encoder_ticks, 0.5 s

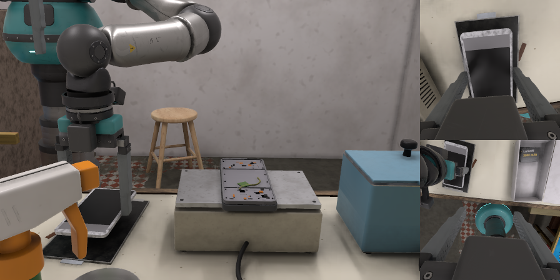R joints 97 4 -79 80 -85 103 -102, 393 77 269, 0 0 -100, 0 -100 0, 80. L joints 60 42 -68 84 67 -88 30, 457 209 40, 1 1 -100, -15 -99 -1, 75. Torso joints 197. Camera 989 369 323, -95 1 -32, 1 100 1
3151,2094,1154,2963,1081,3218,884,80,2732,2524,1269,3008,2815,1044,2391,75,197

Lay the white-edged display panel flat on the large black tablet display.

3151,2094,1154,2962,1081,3218,884,80,2720,2522,1266,2999,2806,1061,2385,69,197
